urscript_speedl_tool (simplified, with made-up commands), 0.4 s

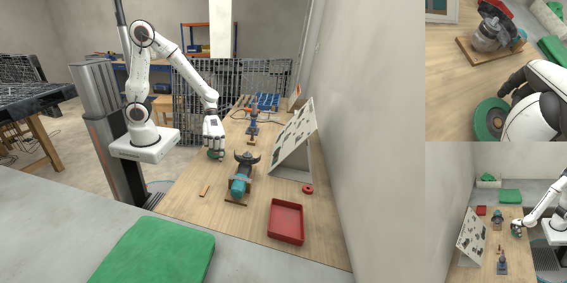R 17 563 870, 0 100 1, 15 1 -99, 79, tips 21 -2 177, 21 135 178, 9 62 105, -14 57 93, -31 55 84. Base. Camera 590, -1 50 87, 100 2 0

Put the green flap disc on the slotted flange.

speedl(in_tool([0.002, 0.000, 0.001, 0.00, 0.00, 0.00]), a=5)
rq_move(126)
set_thumb([0.000, 0.021, 0.000])
set_index([0.000, -0.015, 0.001])
set_middle([0.000, 0.000, 0.000])
set_ring([0.000, 0.000, 0.000])
set_little([0.000, 0.000, 0.000])
set_base([0.000, 0.000, 0.000])
